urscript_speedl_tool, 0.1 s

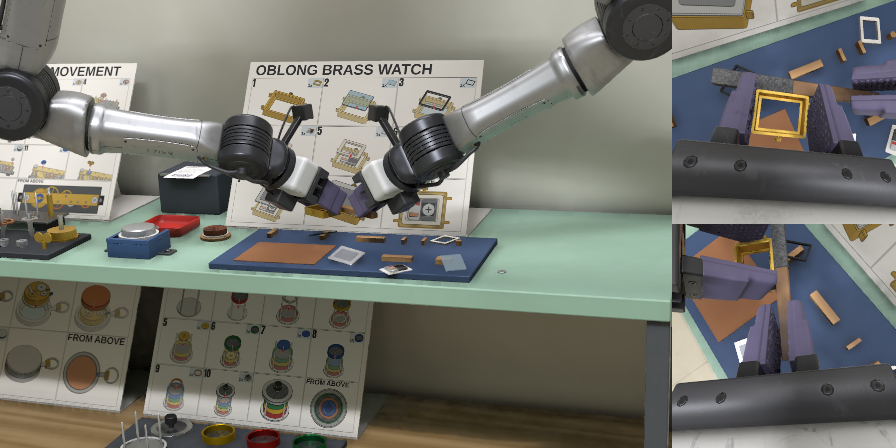R 23 393 1632, -55 57 61, 74 -1 67, 11. L -38 394 1670, 61 59 53, 65 0 -76, 45. Base. Camera 1331, -1 25 97, 100 5 0

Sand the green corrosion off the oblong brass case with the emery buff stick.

speedl(in_tool([-0.118, -0.010, -0.156, 0.00, 0.00, 0.00]), a=5) # right
rq_move(255) # right
speedl(in_tool([0.000, 0.000, 0.000, 0.00, 0.00, 0.00]), a=5) # left
rq_move(160) # left
set_base([0.000, 0.000, 0.00])
